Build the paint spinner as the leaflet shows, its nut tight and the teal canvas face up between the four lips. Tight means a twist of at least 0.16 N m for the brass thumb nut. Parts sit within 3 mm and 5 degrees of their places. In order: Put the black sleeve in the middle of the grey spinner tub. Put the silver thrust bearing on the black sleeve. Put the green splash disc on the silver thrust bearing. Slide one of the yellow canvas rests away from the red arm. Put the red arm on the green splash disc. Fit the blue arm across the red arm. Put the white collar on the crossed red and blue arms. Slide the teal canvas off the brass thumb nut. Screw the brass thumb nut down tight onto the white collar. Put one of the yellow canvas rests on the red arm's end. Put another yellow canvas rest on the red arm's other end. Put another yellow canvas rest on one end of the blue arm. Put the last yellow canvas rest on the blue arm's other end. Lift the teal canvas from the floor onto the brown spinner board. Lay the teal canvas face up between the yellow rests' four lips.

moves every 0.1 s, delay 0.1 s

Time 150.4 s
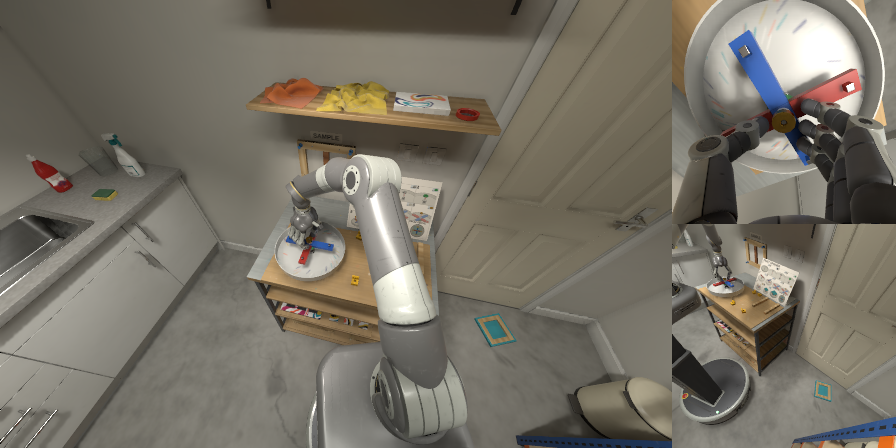C547 R468697412501600500438500421040t500467676i530530678m500531678r470531678e520572349

R499500495500447501500
R500500496500451500500
R501501497500463500500
R500500498500476500500
R501499499500488500500
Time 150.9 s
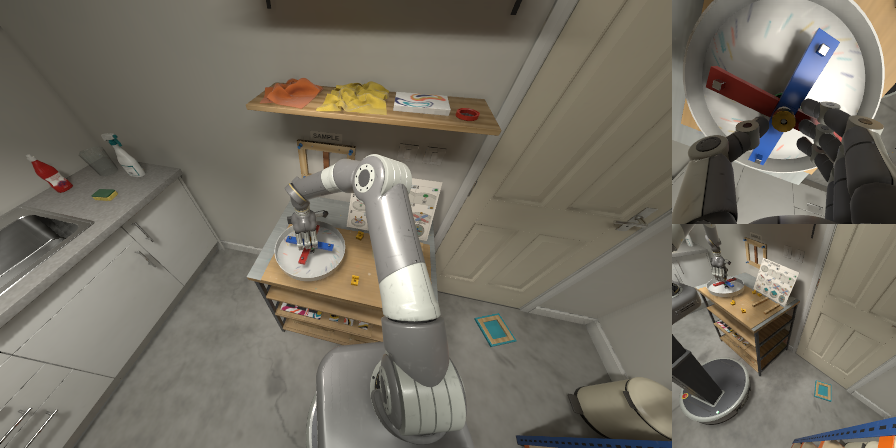C547 R468698410500600500525500403040t500467676i530530678m500531678r470531678e526574351

hold
R500500500
hold
Rt500504500i500496500m500495500r500495500
hold
Rt500504500i500496500r500495500
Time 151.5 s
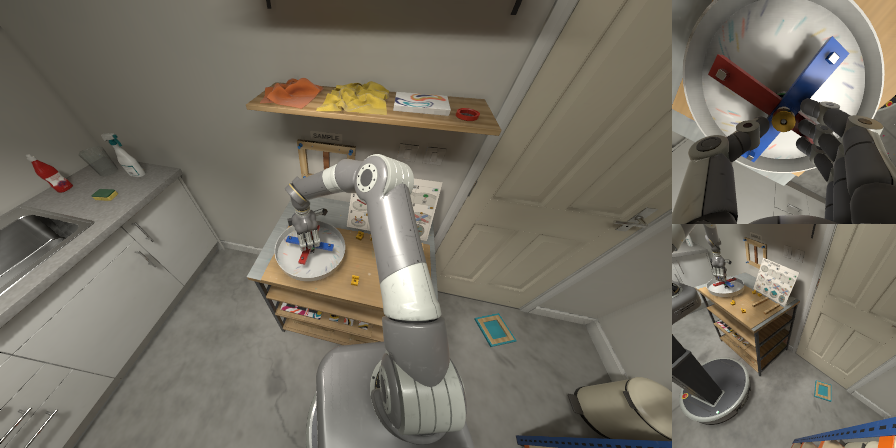C547 R468698410500600500535500407037t500469676i530529678m500529678r470529678e526574352

Rt500504500i500496500m500495500r500495500
Rt500504500i500496500m500495500r500495500
Rt500504500i500496500r500495500
Rt500504500i500496500m500495500r500495500
Rt500499500i500496500m500500501r500495500
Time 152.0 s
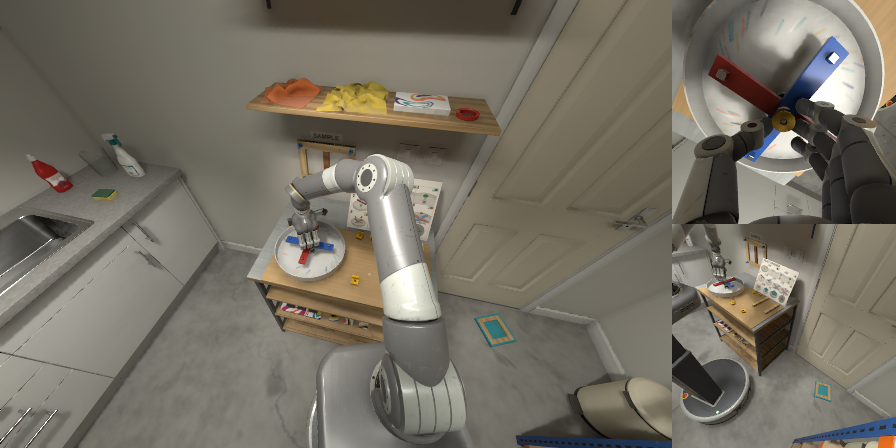C547 R468698410500600500535500406025t500474676i530523678m500523678r470521678e526574352

Ri500496500m500501500r500495500
Ri500496500r500495500
Ri500496500m500500499r500495500
Ri500496501r500495500
Ri500496500r500495500
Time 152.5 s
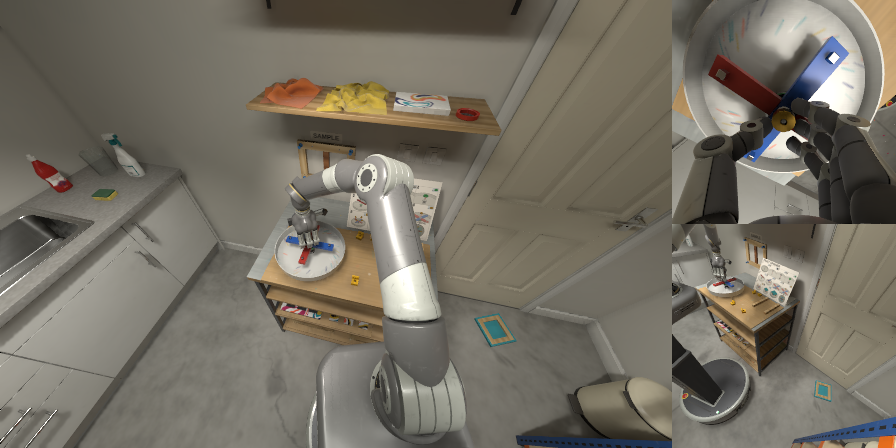C547 R468698410500600500535500406027t500473676i530517678m500523678r470514678e526574352

Ri500495500r500494500
Ri500495500r500495500
Ri500495500
Rt500504499i500499499m500498500r500499499
Rt500508498i500497498m500496499r500497498
R499500501500502500500t500508498
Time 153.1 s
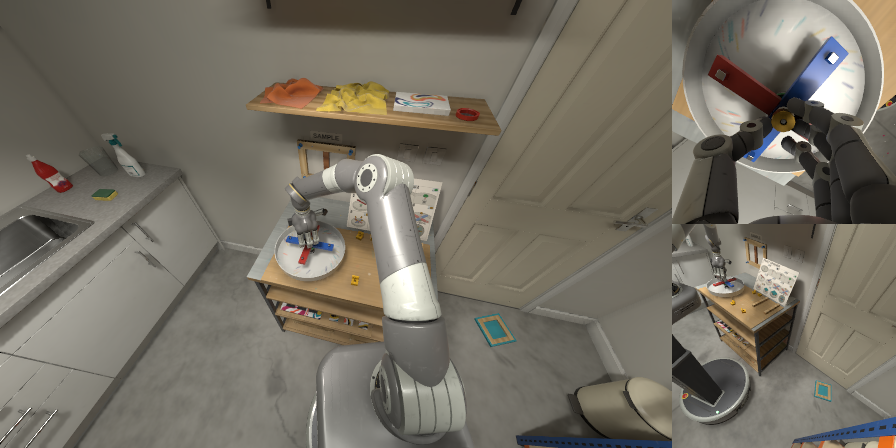C547 R468698410500600500535500406027t500473676i530513679m500523678r470507678e526574352

R499500501500510500500t500508498i500495498m500496499r500497499
R499500501500520500500t500508497i500494498m500494498r500497499
R500500503500535500500t500510497i500493498m500493498r500497499
R500500504500547500500t500512496i500493497m500492497r500497498
R500500504500552500500t500513495i500492497m500491497r500497498
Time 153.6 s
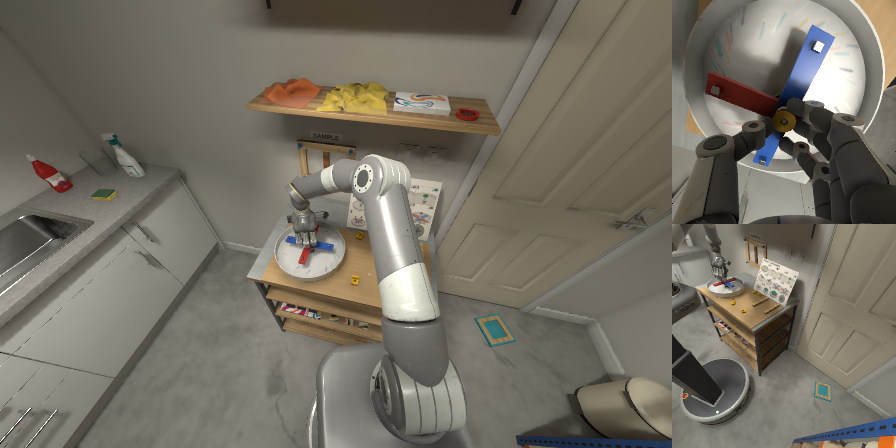C547 R468698411500600500504500400023t500476675i530512678m500522678r470503676e524574351

R501500504500554500500t500515494i500491496m500490497r500496498
R502499503500554500500m500489497
R503499503500554499500
R503499502500554499500
R504499501501554500500
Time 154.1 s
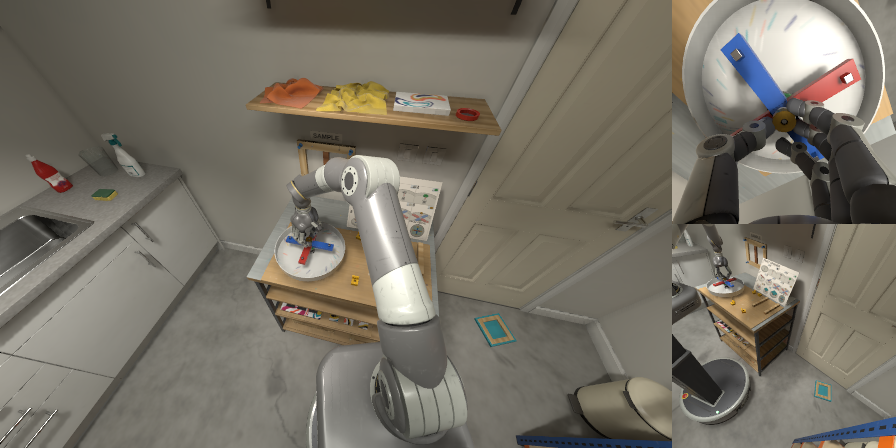C547 R469698413500600499417500445021t500477675i530512678m500522678r470499674e517572349

R504499500501553500500
R504499500500553500500
R504499499500554500500
R503499498500554499500
R503500497500554499500
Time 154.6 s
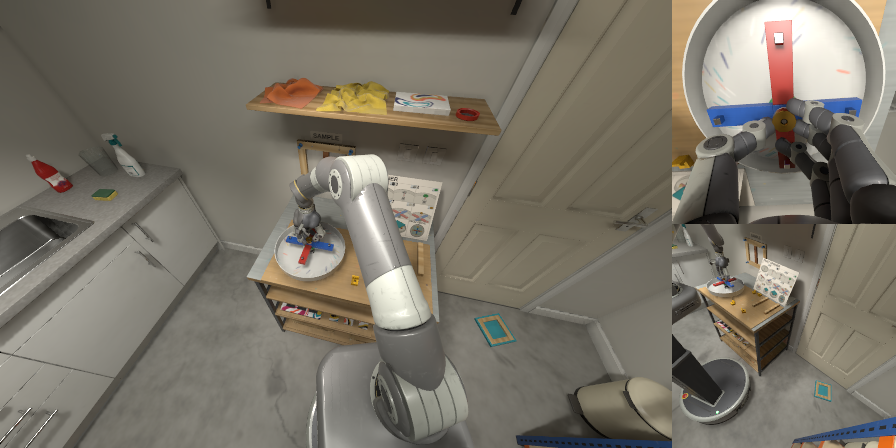C547 R471698413500600500410500544021t500477675i530512677m500521678r470499674e511569345

R502499497500554500500
R502499496500554500500
R501500496500553500500
R500499496500553500500
R499499496500554499500
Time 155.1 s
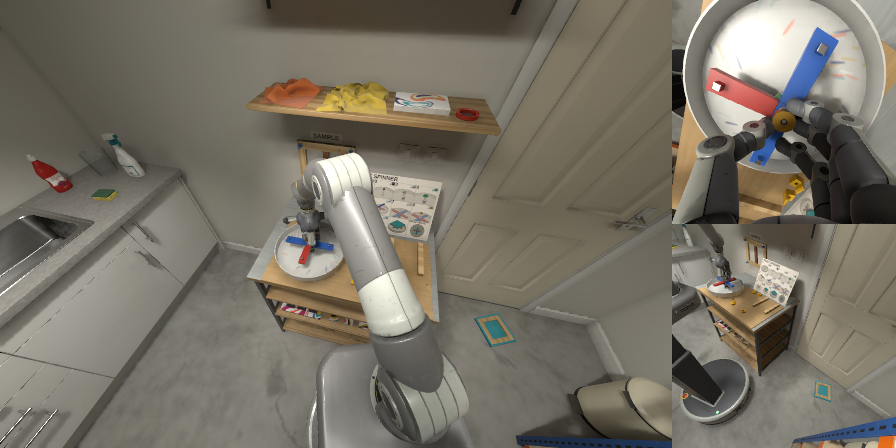C547 R473698411500600500492500600021t500477675i530511677m500521678r470499674e502567340

R498500496500554499500
R498499497500553500500
R497499497500554500500
R497500498500554500500
R496500499500553500500
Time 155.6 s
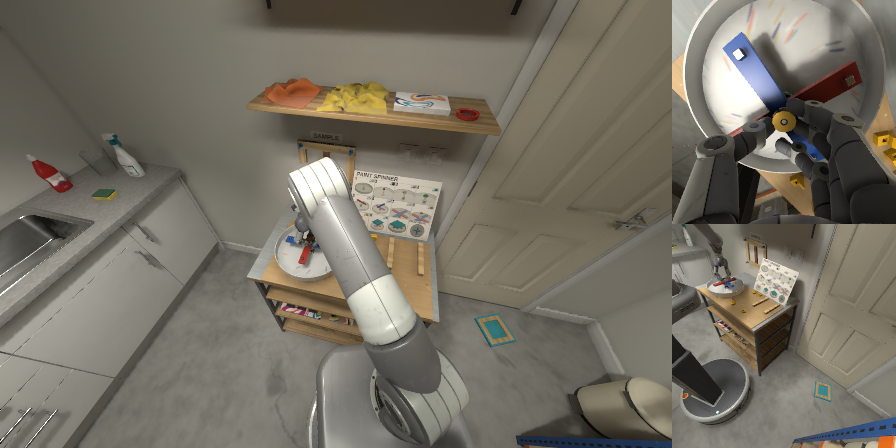C547 R471698409500600500582500558021t500477675i530512677m500522678r470499674e492567334

R496500499500553499500
R496500500500554499500
R496500501500554500500e483509492
R497500502500554500500
R497499502500554500500
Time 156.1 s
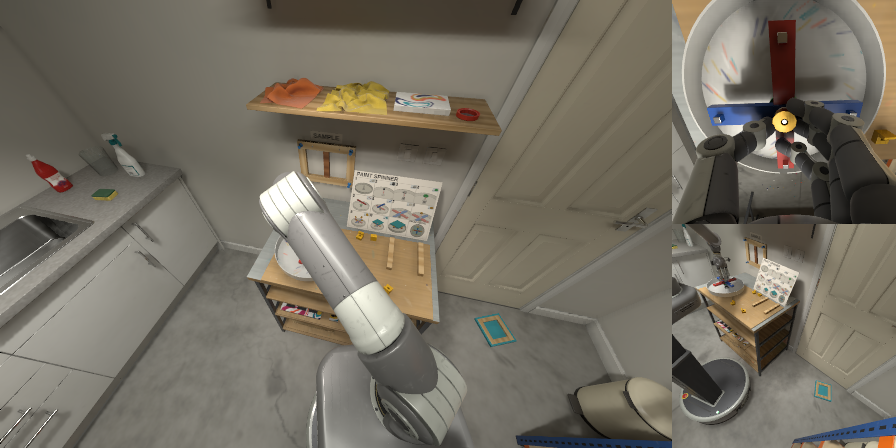C547 R469698408500600500591500459021t500477675i530512677m500522678r470499674e481571329

R498500503500553500500t500513496i500494498m500489496r500501501
R498500503500550500500t500515495i500493498m500488496r500500501
R498500501500538500500i500496499m500486495
R498499499500525500500i500500499m500484495r500499500
R498499498500513500500i500502500m500483494
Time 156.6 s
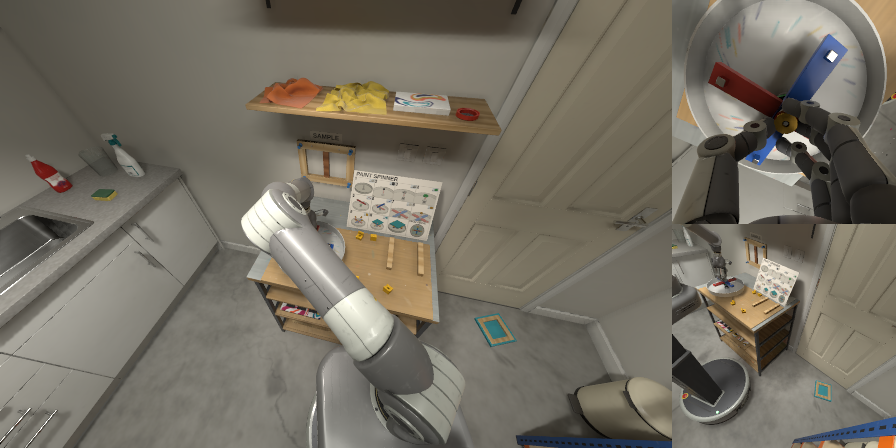C547 R468698410500600500523500403024t500478675i530506676m500525678r470499675e472578325

hold
hold
R500500499
Ri500503501m500482493r500500499
Rt500515494i500501501m500480493r500498499
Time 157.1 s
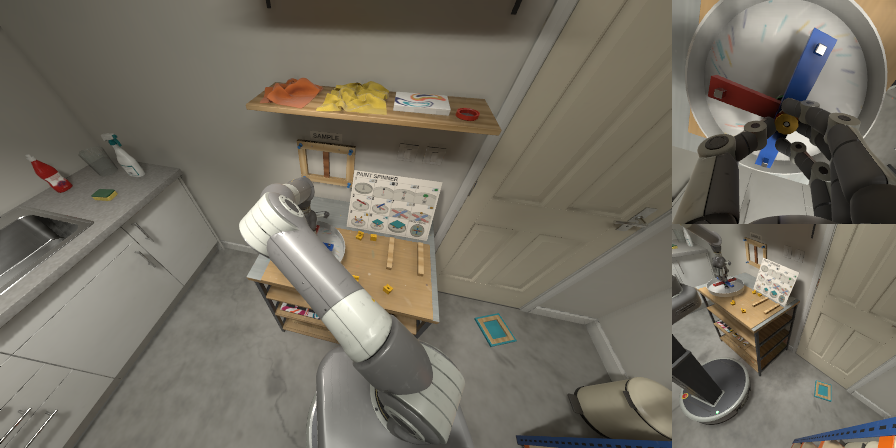C547 R468698411500600500512500401023t500478675i530506676m500525678r470499675e471580325

hold
R500500500
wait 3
Rt500513495i500502501m500483494
Rt500506498i500501501m500491498
Rt500499500i500501500m500500501
Rt500498500i500502500m500501500r500502500
R500500499t500497500i500503500m500502499r500504500
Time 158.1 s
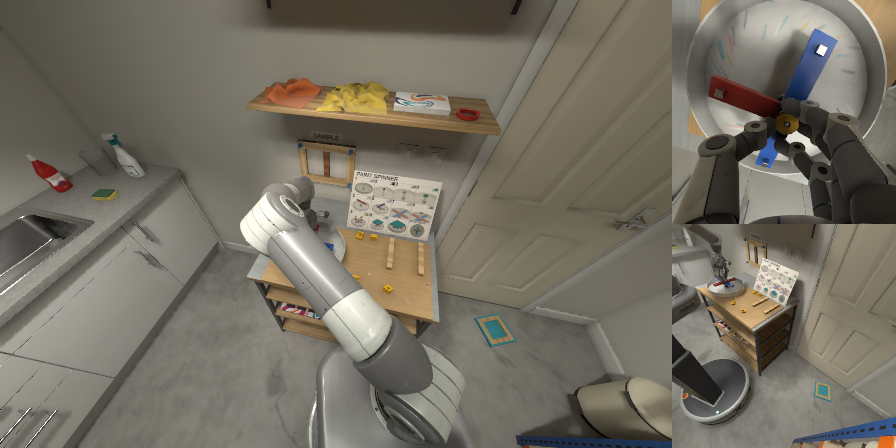C547 R468698411500600500512500401025t500478675i530506676m500527679r470497674e471580326

Rt500496500i500505500m500503499r500505500
Rt500489500i500515501m500509499r500516502
Rt500489501i500526502m500510500r500523504
Rt500493501i500525501m500505500
Rt500499501i500513501m500498500r500518503
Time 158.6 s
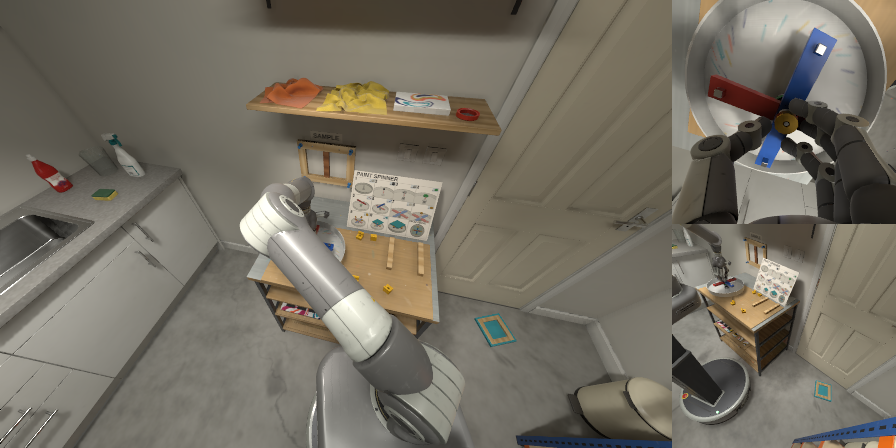C547 R468698411500600500512500401042t500469675i530519677m500535678r470511675e471580326

Rt500501500i500502500m500494499r500512501
Rt500501500i500498501m500495500
hold
hold
Rt500505500i500495500m500495500r500496500
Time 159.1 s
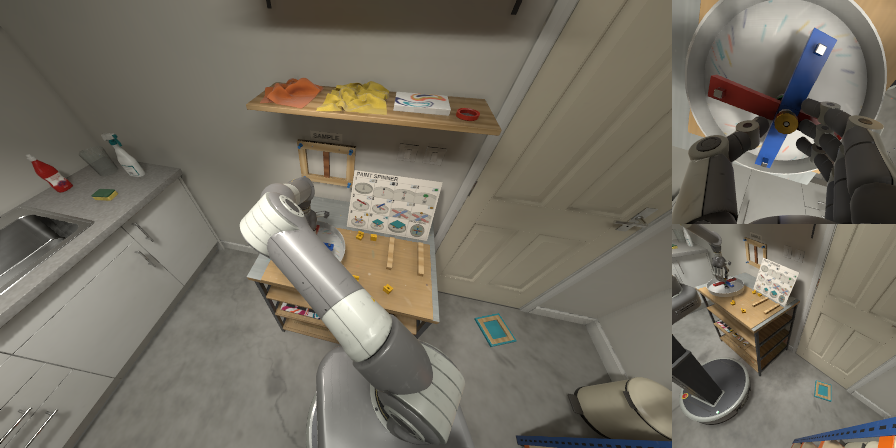C547 R468698411500600500512500401040t500467676i530531678m500531678r470530678e471580326

Ri500495500m500495500
Rt500505500i500495500m500495500r500496500
Rt500505500i500495500m500495500r500496500
Rt500505500i500495500m500499500r500496500
Rt500505500i500495500r500496500
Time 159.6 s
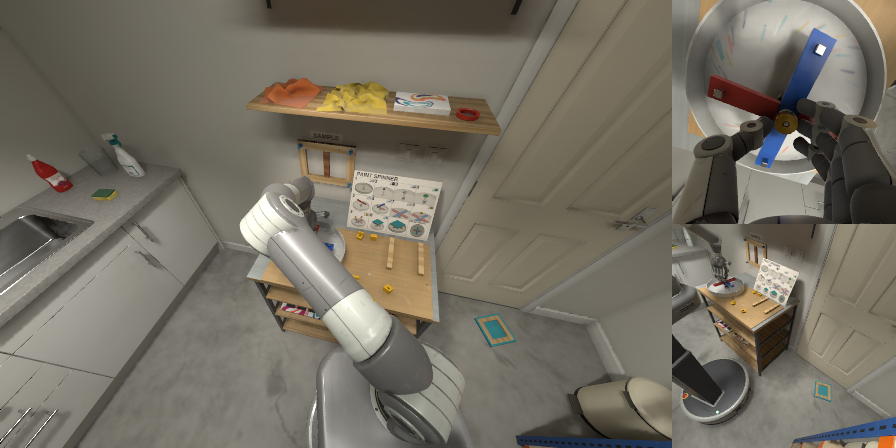C547 R468698411500600500512500401029t500473676i530524678m500526679r470525678e471580326

Rt500505500i500495500r500496500
Rt500502500i500495500r500496500
R500500500t500499500i500495500r500496501
Ri500495500r500496501
Ri500495500r500495500
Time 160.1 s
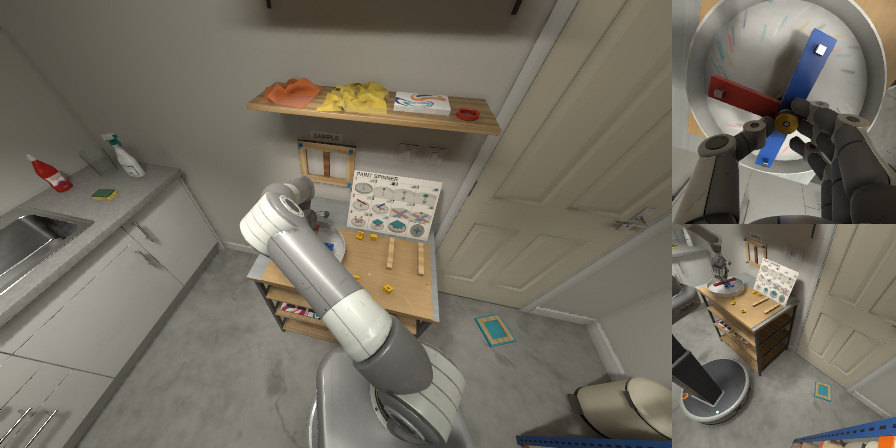C547 R468698411500600500512500401028t500476676i530517678m500527679r470519678e471580326

Ri500494500r500494500
Ri500494500r500494500
Ri500494500r500494500
Ri500495500r500494500
Rt500502499i500498499m500498499r500499499
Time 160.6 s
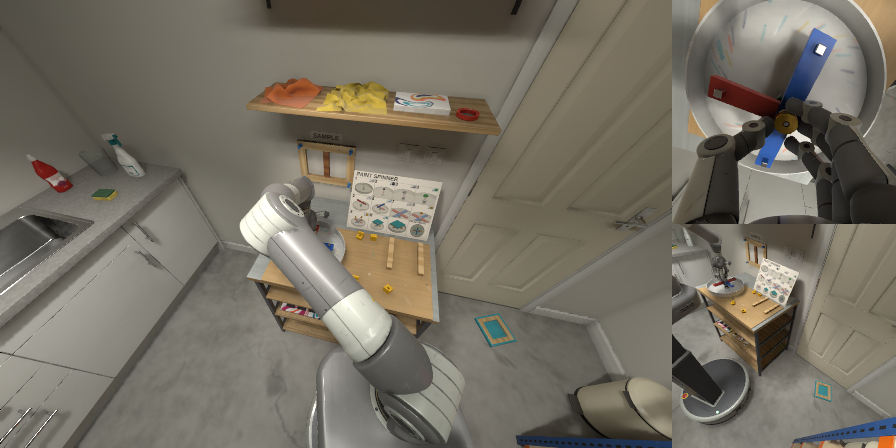C547 R468698411500600500512500401028t500475676i530510679m500527678r470511679e471580326

Rt500508497i500496497m500495498r500497498
Rt500511497i500495497m500494499r500497498
R500500500500503500500t500512496i500494497m500493498r500496498
R498499499500511500500t500513496i500493497m500492498r500496498
R497499498500518500500t500513495m500490497r500496498
R498499498500521500500t500514495i500493497e489510494
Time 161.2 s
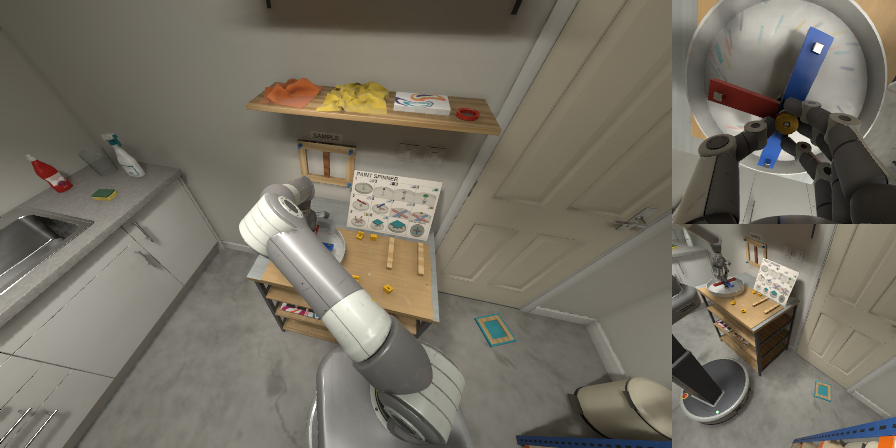C547 R468698411500600500504500400024t500478675i530508677m500526678r470506676e470580325

R498499499500519500500t500516494m500489497r500497499e486514492
R498499498500511500500t500518493i500495498m500488497r500497499
Rt500518492m500487496
Ri500497499
hold
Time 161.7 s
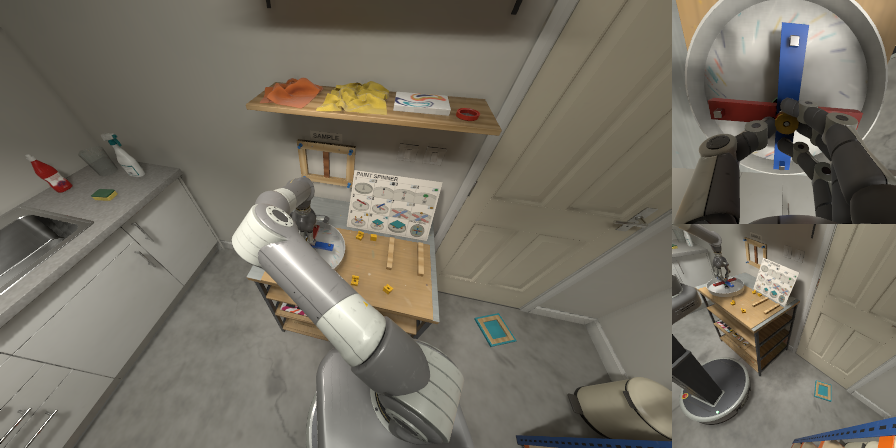C547 R468698411500600500480500402023t500479675i530504676m500526678r470502674e466585323

R500499499500500500500
hold
hold
hold
R500500499500500500500
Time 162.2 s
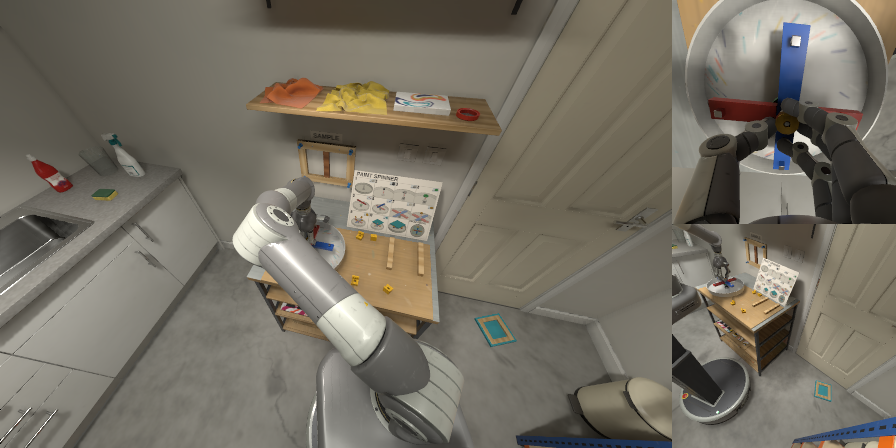C547 R468698412500600500481500402023t500480675i530505677m500526678r470501674e466585323

hold
R500499499
hold
R500500500500500500500
hold
Rm500485495
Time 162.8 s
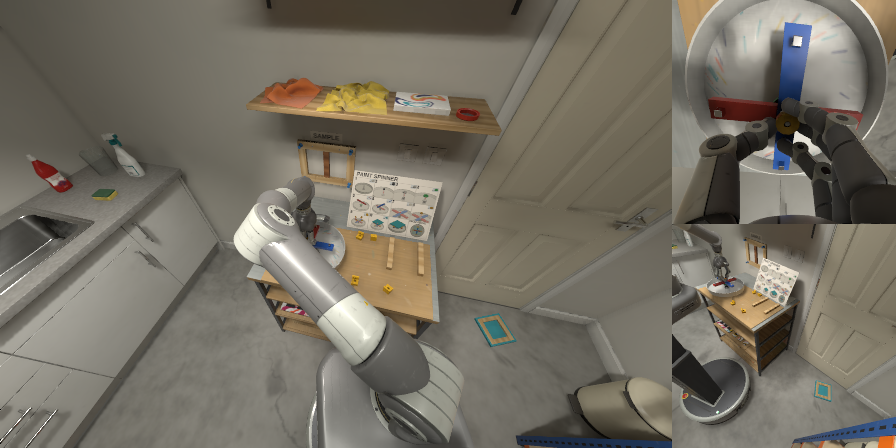C547 R468698412500600500482500402023t500480674i530505677m500527678r470501674e467585324

hold
Rt500515494i500497499
Rt500507497i500498499m500493498
Rt500499500i500501500m500500501
Rt500498500i500502500m500502500r500502500
Rt500497500i500503500m500503500r500503500
Rt500497500i500504500m500503499r500505500
Rt500491500i500510500m500508500r500516502
Rt500488501i500521501m500509500r500522503
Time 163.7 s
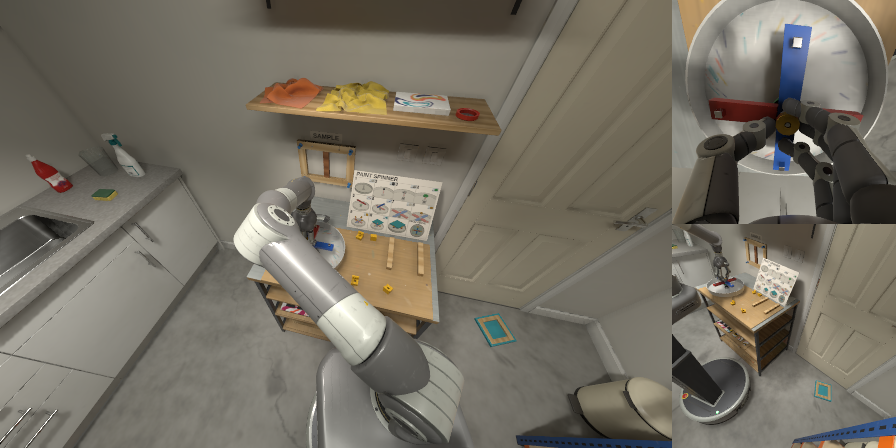C547 R469698412500600500482500402030t500477675i530507676m500530678r470504674e467585324

Rt500492501i500522501m500505500r500519503
Rt500497501i500524501m500499500r500514502
Ri500509501m500495500r500508501
Ri500501501m500494500r500505501
hold
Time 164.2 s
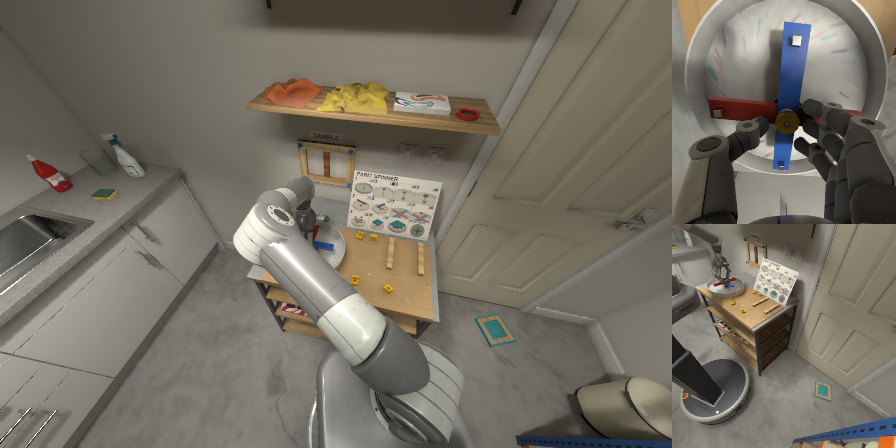C547 R468698412500600500482500402044t500467676i530534678m500535678r470528677e467585324

hold
Rr500501500
Ri500499500m500499500r500499500
R499495498500502500500i500499500m500498500r500499500
R498489497e496496492
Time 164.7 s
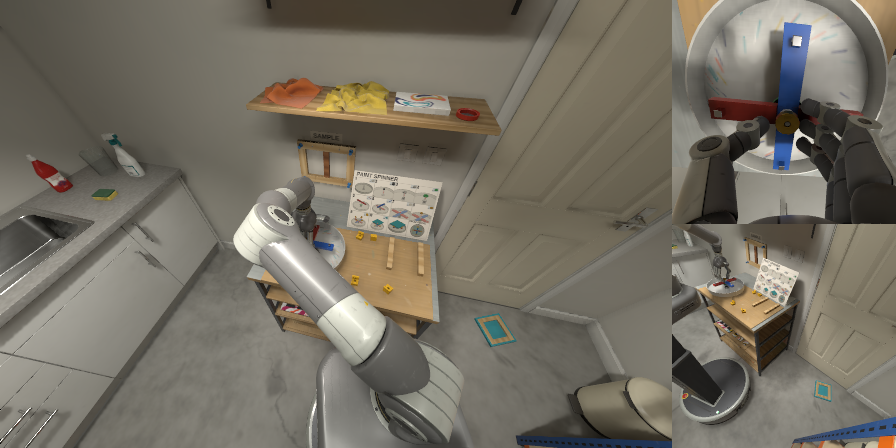C547 R468698412500600500481500402040t500468676i530531678m500531678r470530678e467585324

R502481494500498500500i500499500m500499500e494494489
R508476491500493500500e498486488
R518481487500485500500
R528493481500477500500r500501500
R534504475499472500500
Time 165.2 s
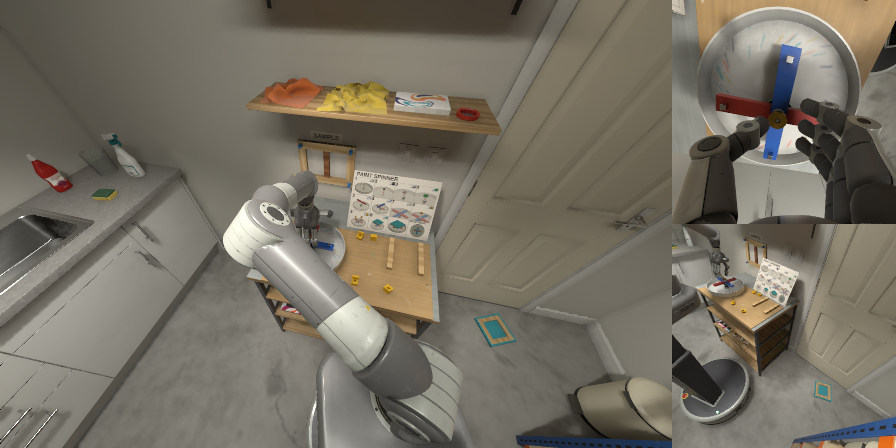C547 R474689407500600501497501400038t500468676i530530678m500530678r470529678e466578318

R538511472499470500500e521470500
R539513472500468500500e525470503
R539513472500468500500e526474504
R539513472500468499500e527478505
R539513472500468499500
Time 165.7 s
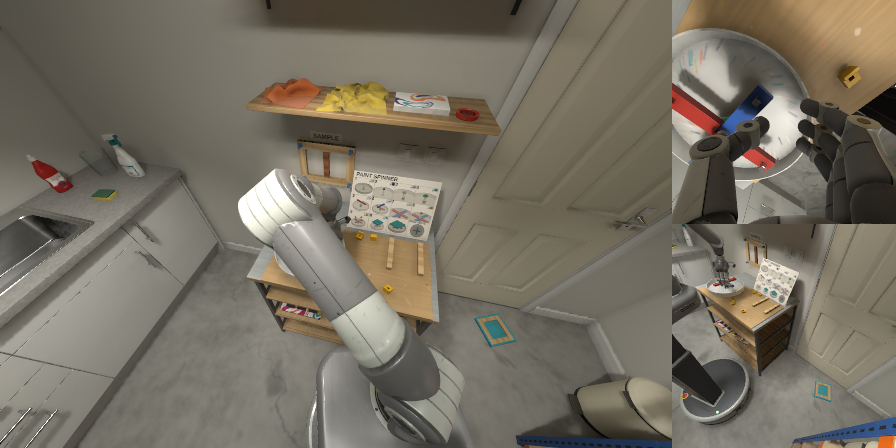C547 R495695392499600500554501416038t500468676i530530678m500530678r470530678e478562318

R539513472499468499500
R539513471499468500500
R537515473500469500500
R535517475500471500500
R526518481499479500500
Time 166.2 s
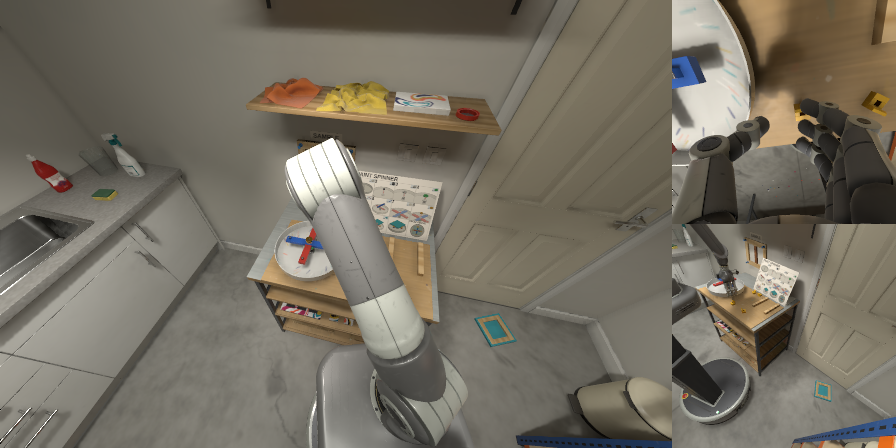C547 R516703376500600501592500462038t500468676i530530678m500530678r470530678e496552324

R514517490499489500500
R505512496500495499500
hold
R500500500
hold
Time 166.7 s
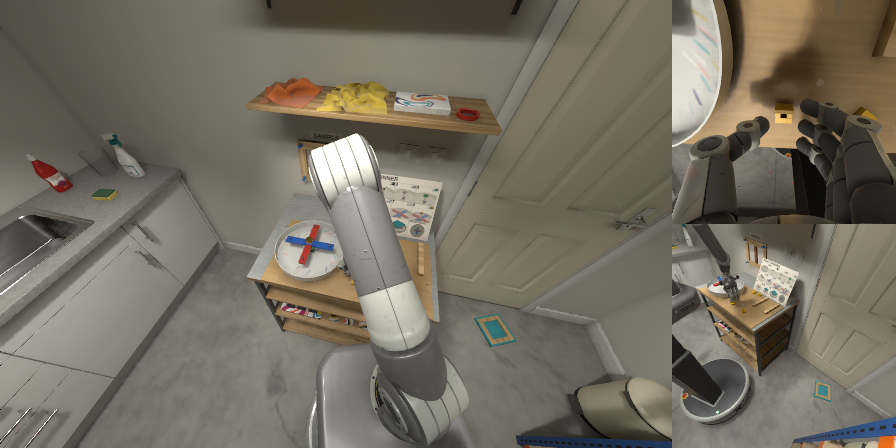C547 R522709372500600500597500478038t500468676i530530678m500530678r470530678e504553329

hold
R500500500
hold
hold
R500506500
R500512500499501501500
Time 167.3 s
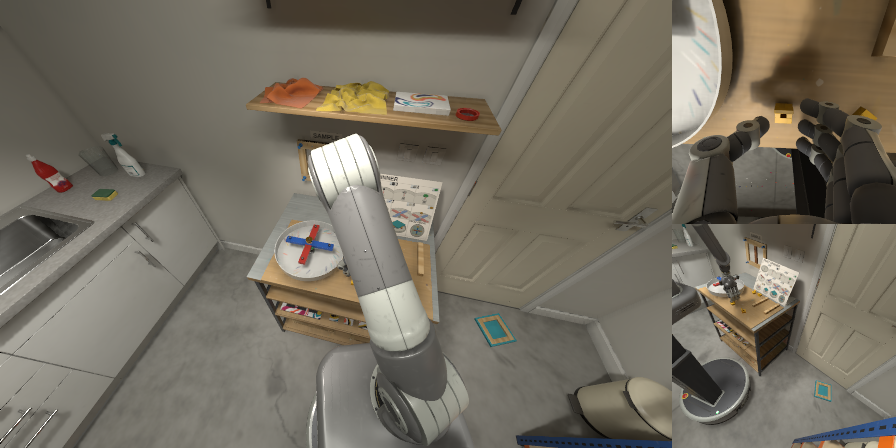C547 R521709372500600500597500477038t500468676i530530678m500530678r470530678e504553329

R500518500
R500521500
R500518499
R500512499
hold
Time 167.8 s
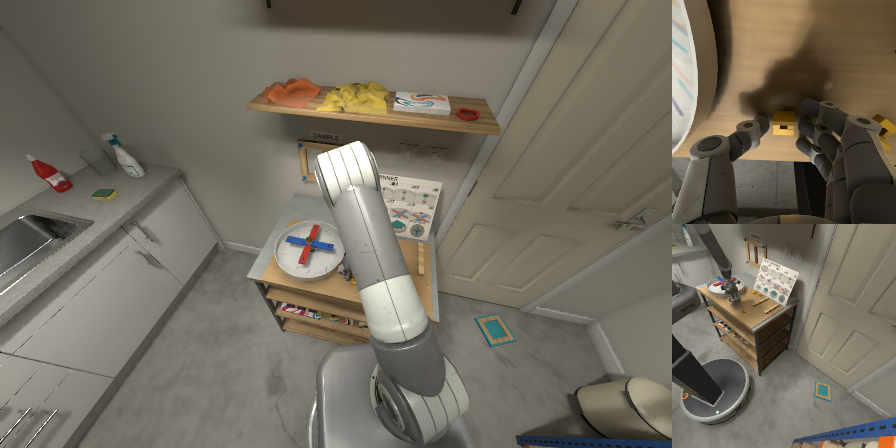C547 R521719372500600499597500476038t500468676i530530678m500530678r470530678e506559336

R500501500
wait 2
Rt500509500i500492500m500492500r500492500
Rt500502500i500499500m500499500r500499500
Rt500507498i500496499m500497499r500497499
Rt500511496i500493498m500494498r500494498
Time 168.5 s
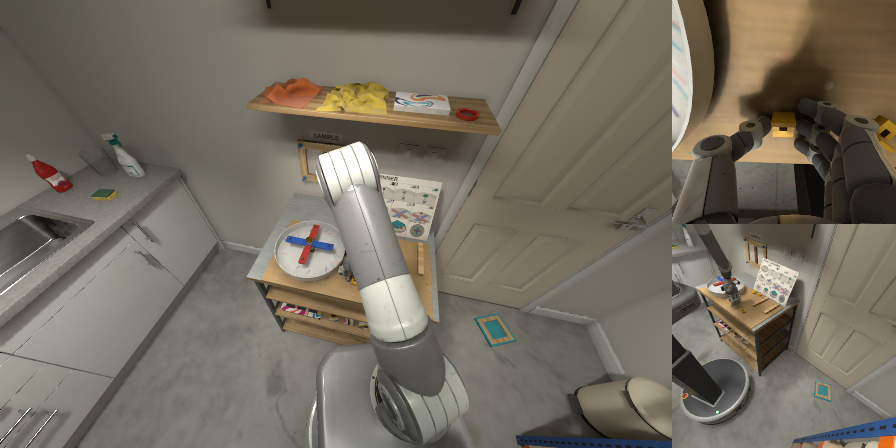C547 R521720372500600500597500476030t500472676i530526678m500526678r470526678e506560337

Rt500512496
Ri500494499
Rm500492499r500497500
Rt500506499i500498500m500491498
Rm500490498
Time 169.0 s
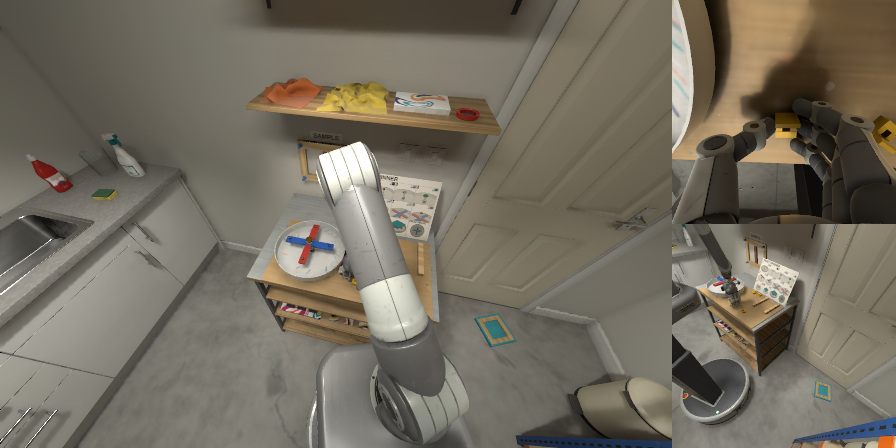C547 R521720372500600499597500476025t500478674i530519676m500526678r470520676e506560337

R501496500t500506499r500499500
R501489500t500507498i500498500m500490498r500498500
R499476501t500508498m500489497
R498463502
R494458508500500499500i500499500m500488497r500499500
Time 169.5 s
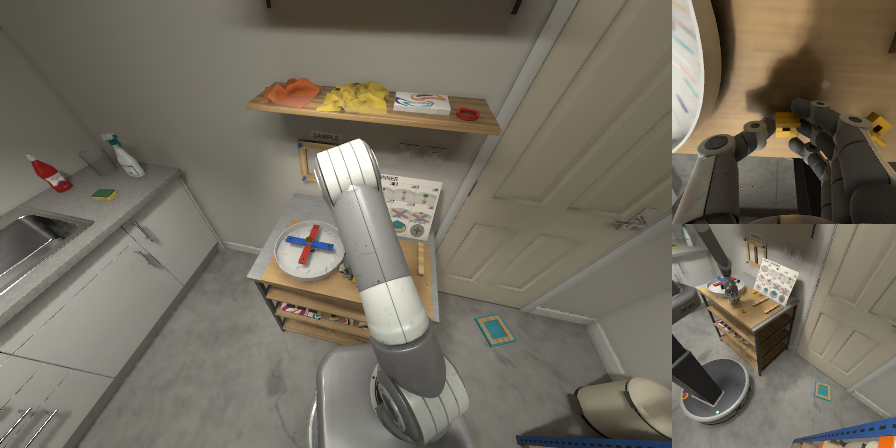C547 R521714372499600500597500477025t500478675i530517676m500526679r470518676e505556333

R487463518
R478473530
R471483539499500498500
R468488543t500508498i500499500m500487497r500499500
R467490543499500498500
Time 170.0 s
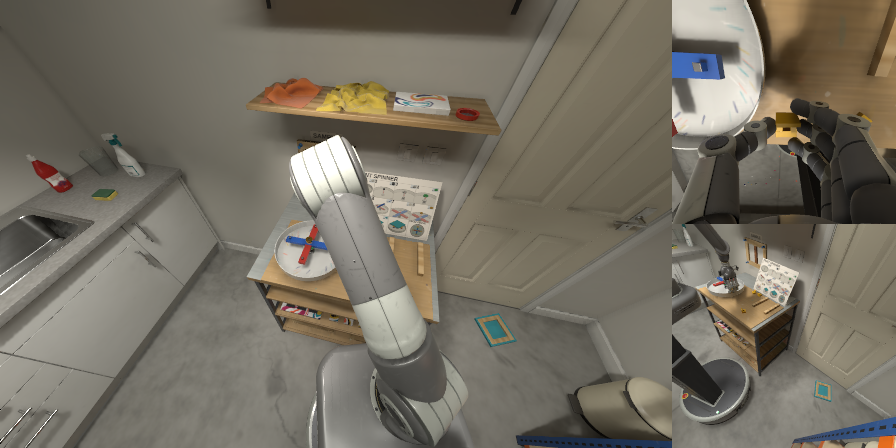C547 R512697385501600499597499476025t500478675i530517676m500527679r470517676e496552323

R468490543
R469490543500500499500i500499500m500486496r500499500
R468490543500500499500
R467490543500500499500
R468489543
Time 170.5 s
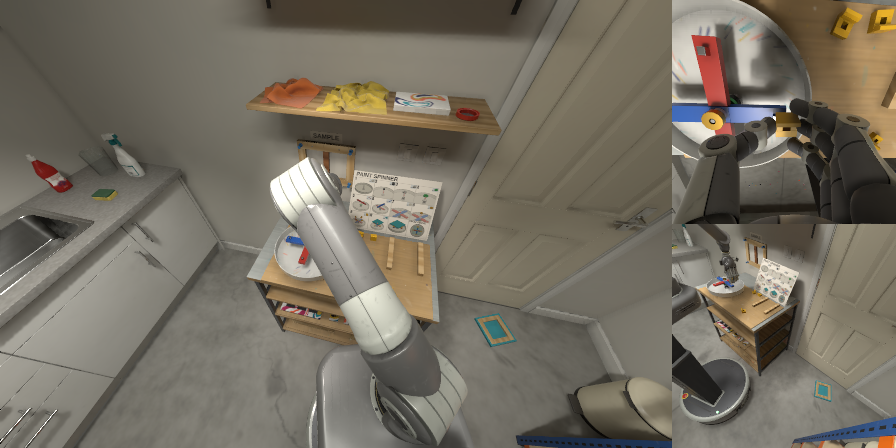C547 R494691408504600498597495476025t500479675i530515676m500527679r470516676e487565329

R468489544501500499500
R471494541501500499500
R473503536500500499500
R481512526
R490517514
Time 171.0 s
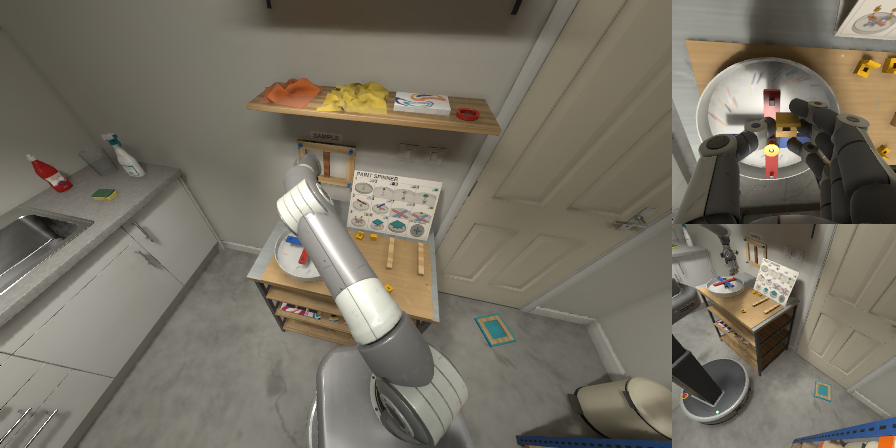C547 R478688431508600496597492476025t500478675i530515676m500527679r470516676e485585341

R497514505i500499500m500485495r500499500
R499506501
hold
hold
hold
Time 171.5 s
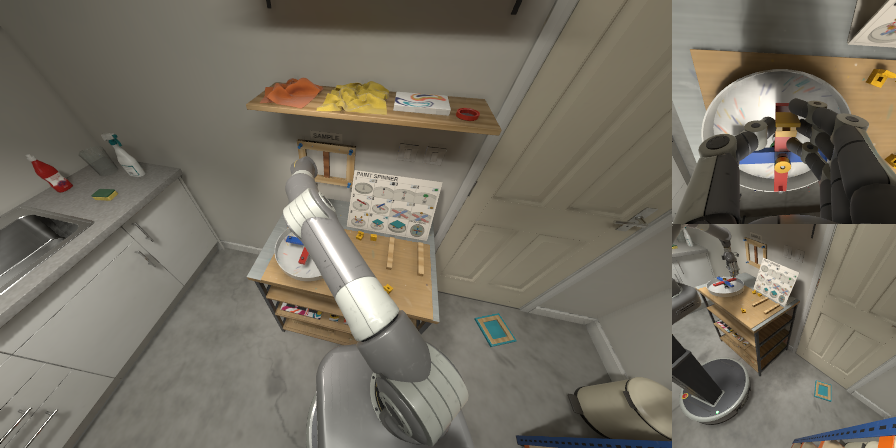C547 R475693434507600497597492476024t500478675i530514676m500526679r470515676e486592344

R500500500
hold
hold
R501504500500501501500m500486496
R501507500499502501500
R501509500t500507498i500501500
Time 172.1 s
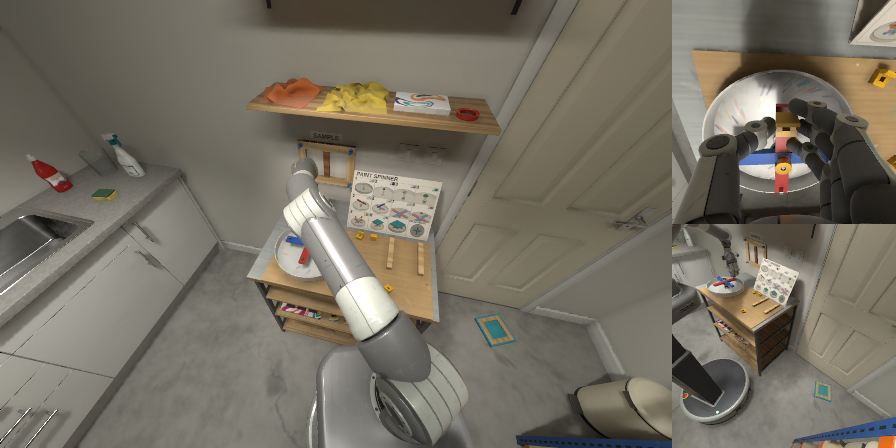C547 R475694434506600497597493475025t500478675i530514676m500526679r470515676e486592344

R500508500500501500500
R500506500
R500505500
hold
hold
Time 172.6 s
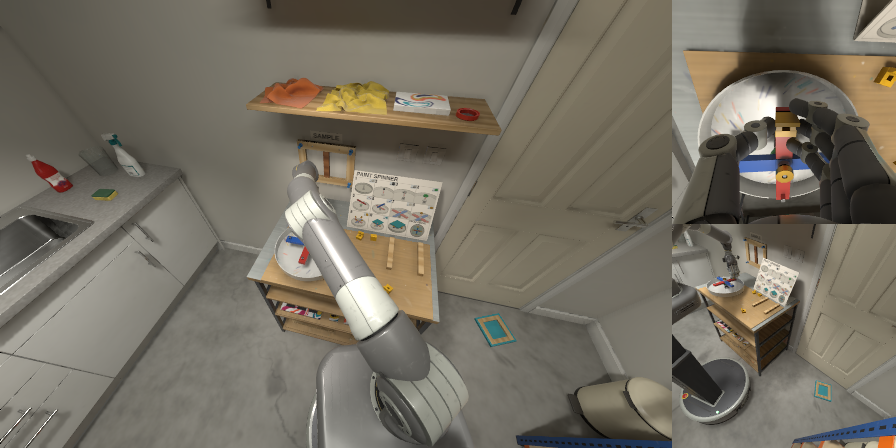C547 R475698434506600496596493474025t500478676i530515676m500526679r470515676e486595345

hold
R500500500t500506498m500489497
Rt500502499m500496499
Rt500499500i500501500m500501500r500501500
Rt500498500i500502500m500502500r500503500
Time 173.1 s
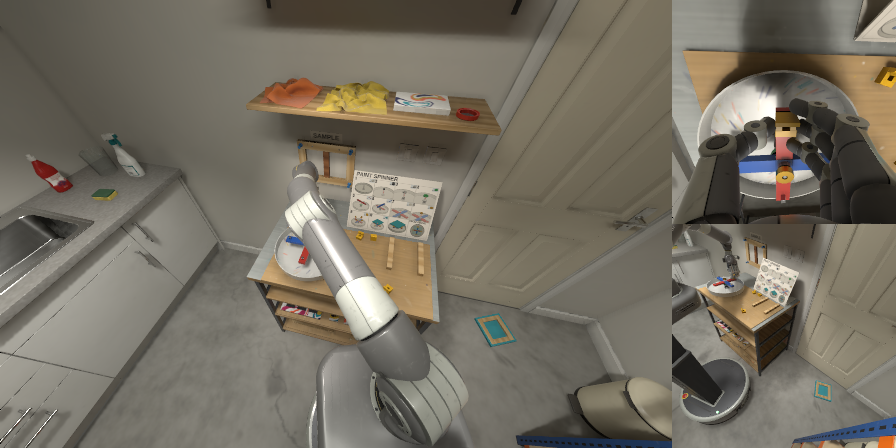C547 R475698434506600496596493474026t500477676i530515676m500527679r470515676e486595345

Rt500497500i500504500m500503500r500504500
Rt500496500i500505500m500504500r500505500
Rt500493500i500511501m500505499r500510501
Ri500510501m500502499r500510501
Ri500508501m500499499r500508501
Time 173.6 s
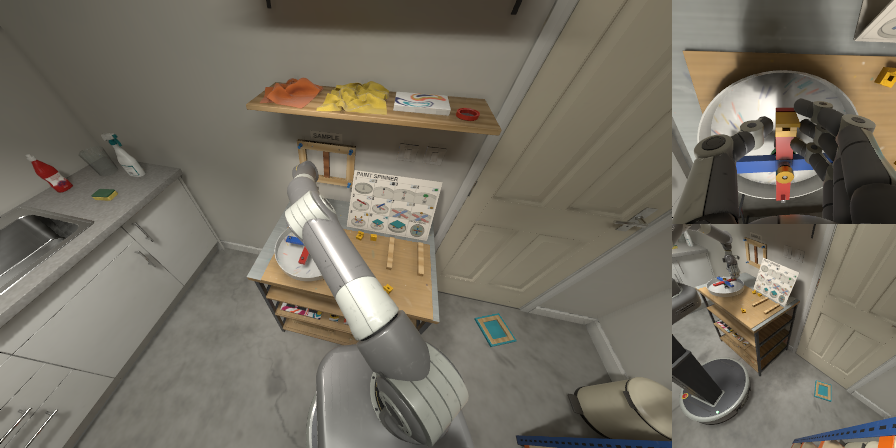C547 R475698434506600496596493474037t500472676i530523677m500532679r470523677e486595345

Ri500504501
Rm500498500r500502501
Rt500499500
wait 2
R501493500
R501484499
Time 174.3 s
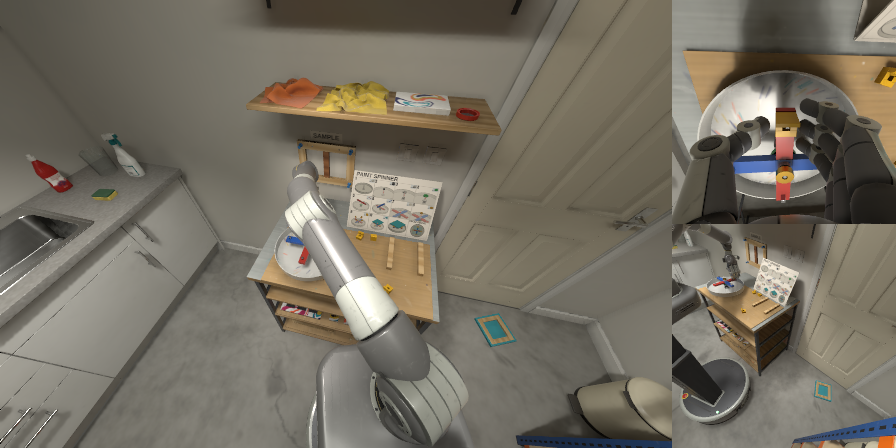C547 R475698434506600496596493474038t500468676i530529678m500530678r470529678e486595345

R503472496
R508467493500501500500
R518476485500503500500
R527490476500505501500
R534502469500507501500
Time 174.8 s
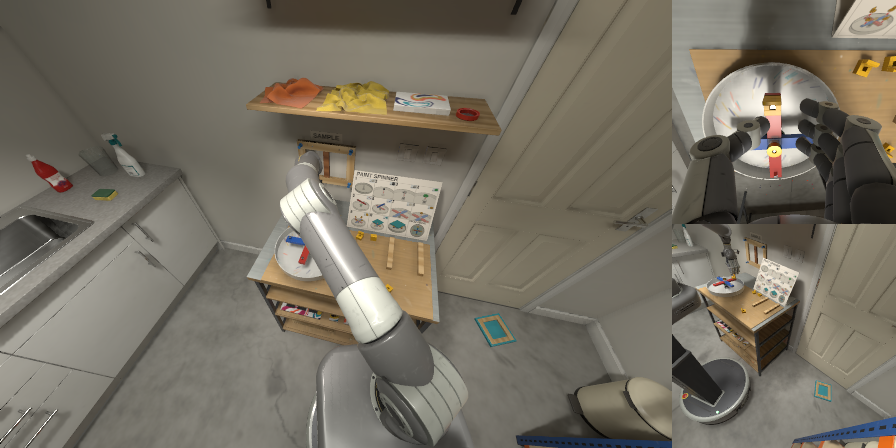C547 R481685429505600497595494471038t500468676i530529678m500530678r470529678e486583341

R538510466500507500500
R539513465500507500500
R539513465500508500500
R540513465500508500500
R539513465500507501500
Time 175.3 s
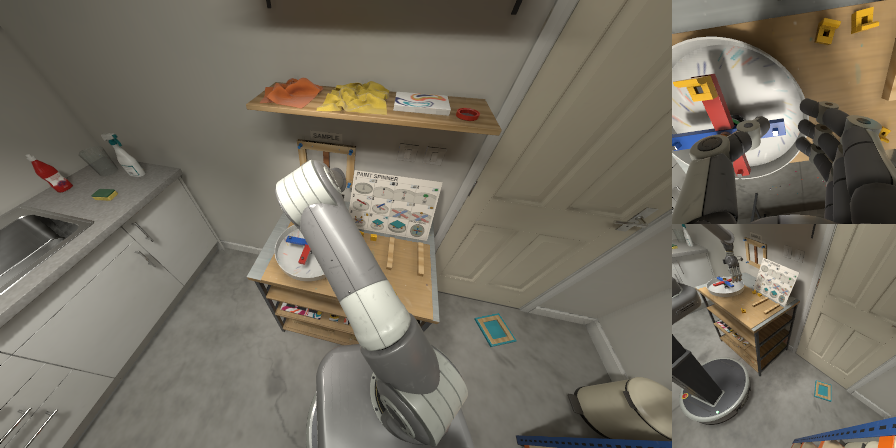C547 R502691411503600497590496457038t500468676i530529678m500530678r470529678e489567332

R539513465500507501500
R539513465500507500500
R539513465500507500500
R539513465500507500500
R539513465501507500500
